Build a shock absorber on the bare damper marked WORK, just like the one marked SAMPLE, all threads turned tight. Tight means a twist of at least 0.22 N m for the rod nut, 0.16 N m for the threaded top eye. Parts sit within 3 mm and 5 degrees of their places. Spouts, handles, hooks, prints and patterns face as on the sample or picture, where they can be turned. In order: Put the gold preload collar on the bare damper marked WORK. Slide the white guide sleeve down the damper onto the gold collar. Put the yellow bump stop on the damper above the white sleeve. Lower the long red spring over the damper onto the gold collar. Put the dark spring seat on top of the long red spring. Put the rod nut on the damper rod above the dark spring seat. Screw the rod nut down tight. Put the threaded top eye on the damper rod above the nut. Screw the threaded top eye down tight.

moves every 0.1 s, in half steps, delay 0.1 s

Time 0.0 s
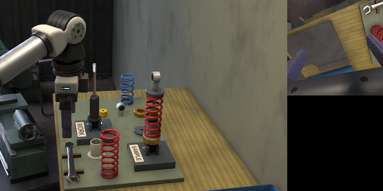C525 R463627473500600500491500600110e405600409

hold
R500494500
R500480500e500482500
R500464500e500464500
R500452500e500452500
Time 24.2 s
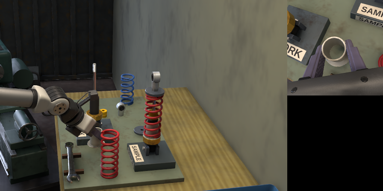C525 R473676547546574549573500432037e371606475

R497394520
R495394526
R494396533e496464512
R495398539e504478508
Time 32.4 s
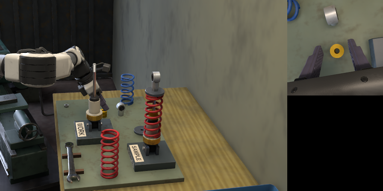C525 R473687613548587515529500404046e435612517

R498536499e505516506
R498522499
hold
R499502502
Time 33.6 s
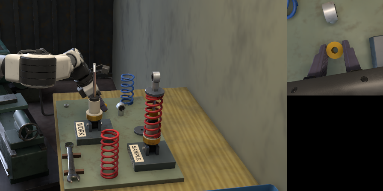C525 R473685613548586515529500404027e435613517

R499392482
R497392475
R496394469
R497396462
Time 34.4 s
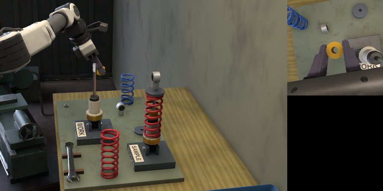C525 R471642599548587514529500404027e421596504

R494410437
R493422431
R491442424
R490470434
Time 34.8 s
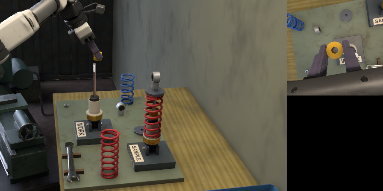C525 R469625585548587514529500404027e409592495

R493500457500500500500
R498514480
hold
hold
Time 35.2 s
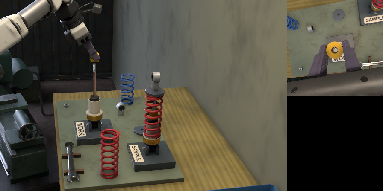C525 R468624577548587515529500404027e402595489

hold
R500506503
R499512504
R496514505
R498512503
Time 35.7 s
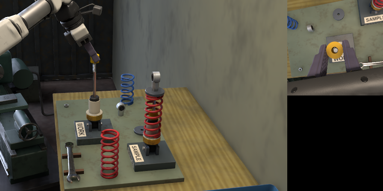C525 R468625578547587514529500404027e402596489

R500512500
R500512500
R500512500
R500512500
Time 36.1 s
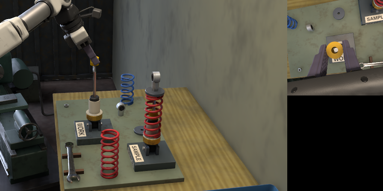C525 R468628578548587514529500404027e402596489

R500508500500500500500
R500506500
hold
hold
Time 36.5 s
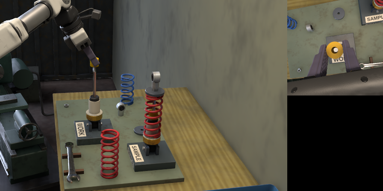C525 R468628578548586514529500404027e402597488

R500520500
R500538500
R500550500
R499556502
R499558502
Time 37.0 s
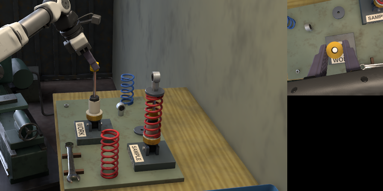C525 R468633578549586514529500404027e402599488

R499558502
R499558502e506532495
R499558502
R499558502
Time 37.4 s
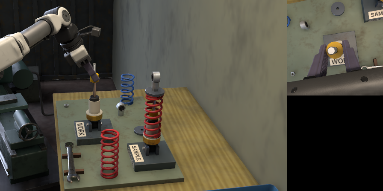C525 R468643578549586514529500404027e403603487

R499556502
R499550502
R499542502
R499534502
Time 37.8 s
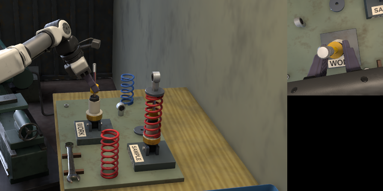C525 R468653578549586514529500404027e404608486

R499530502
R500522503
hold
hold
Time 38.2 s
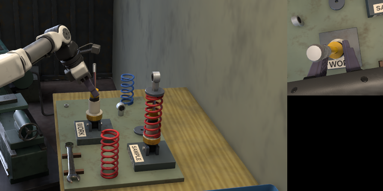C525 R468656578549586514529500404027e404610486

R499510502
R499504502500498503519
hold
R500502503
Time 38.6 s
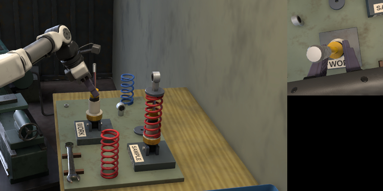C525 R468656578548586515529500404027e404610486

hold
hold
hold
R497498498
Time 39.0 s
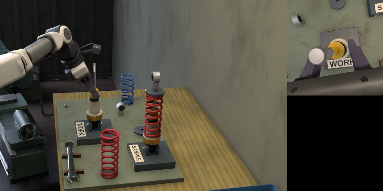C525 R468657578548587515530500404046e404610486

R488488493
R477476484
R474460462500498500500
R477452439499498502527
